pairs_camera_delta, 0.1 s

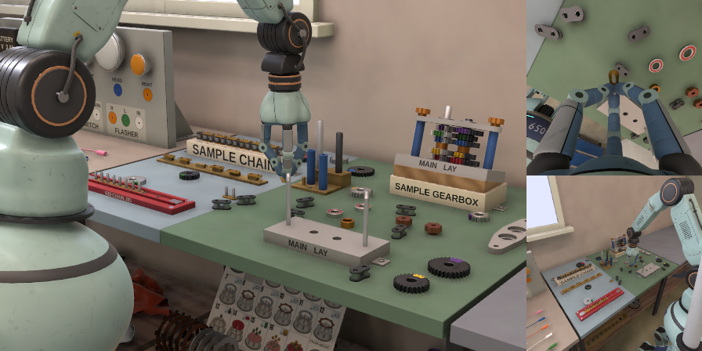R 42 -12 1414, 2 96 28, 90 11 -42, 1, tips 0 -8 146, 7 4 147, -8 4 146. Base. Camera 480, -1 -96 -28

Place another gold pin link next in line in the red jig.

position x=-47 y=-3 z=+23 rotation rx=+0.4 ry=-8.7 rz=-2.2 grip=-1 thumb thumb_x=+0 thumb_y=+9 thumb_z=-5 index index_x=-12 index_y=-7 index_z=-8 middle middle_x=+12 middle_y=-6 middle_z=-7 | base forward=+0 left=+0 turn_left=+0.0
